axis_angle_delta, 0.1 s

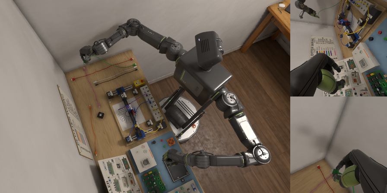R 498 -570 282, 28 -4 -96, 24 -96 11, 4, tips 16 34 124, 15 61 125, 7 45 63, -11 43 56, -22 41 51. L 509 246 244, 66 0 -75, 0 100 0, 12, tips 15 -28 124, 15 -66 126, 7 -44 74, -10 -40 66, -22 -39 60. Base. Camera 687 215 1424, -27 -27 -92, -77 64 3

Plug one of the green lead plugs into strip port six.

right position: -2.6 0.7 5.3; rotation: -0.37 0.48 0.80 11.9; gripper: 0.0; thumb: 0.1 1.4 -0.4; index: 0.2 -1.3 -0.5; middle: 0.0 0.0 0.0; ring: 0.0 0.0 0.0; little: 0.1 0.0 0.0
left position: 0.0 0.0 0.0; rotation: -0.89 0.44 0.11 0.1; gripper: 1.2; thumb: 0.0 0.1 0.0; index: -0.1 0.0 0.0; middle: 0.0 0.0 0.0; ring: 0.0 0.0 0.0; little: 0.0 0.0 0.0
base: 0.0 0.0 0.0
